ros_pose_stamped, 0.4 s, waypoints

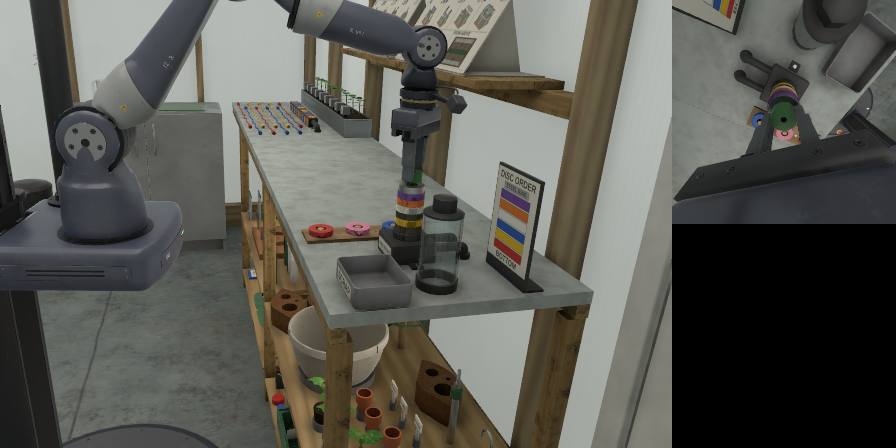R 622 23 169, 0 0 -100, -58 -82 0, 32. Base. Camera 414 -975 434, 6 94 -35, 100 -5 4
pose: {position: {x: 0.6219, y: 0.0227, z: 0.1695}, orientation: {x: 0.953, y: -0.303, z: 0.001, w: 0.000}}
gripper: {position: 0.0324}
base: {forward: 0.0000, left: 0.0000, turn_left: 0.000}

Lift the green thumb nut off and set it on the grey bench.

pose: {position: {x: 0.6228, y: 0.0219, z: 0.1698}, orientation: {x: 0.995, y: -0.103, z: 0.000, w: 0.001}}
gripper: {position: 0.0000}
base: {forward: 0.0000, left: 0.0001, turn_left: 0.000}
